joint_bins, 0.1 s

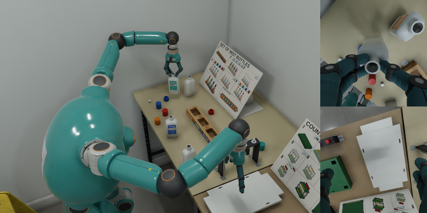R joints 107 75 -70 82 100 -99 -57, 551 -329 1030, 0 -1 -100, 0 100 -1, 126, tips 0 -75 146, 12 74 147, -12 74 147. L joints 100 97 -82 86 -77 87 -21, 474 507 967, -2 2 -100, 85 -53 -3, 14, tips 0 17 145, 12 -14 146, -12 -15 147. Torso joints 433. Base. Camera 204 -1132 2078, 8 77 -63, 98 -17 -8

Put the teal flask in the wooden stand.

128 128 128 128 128 128 128 255 128 128 128 128 128 128 128 128 128 129 127 131 141 127 129 129 0 128 127 128 128 128 128 128 128 128 128 128 128 128
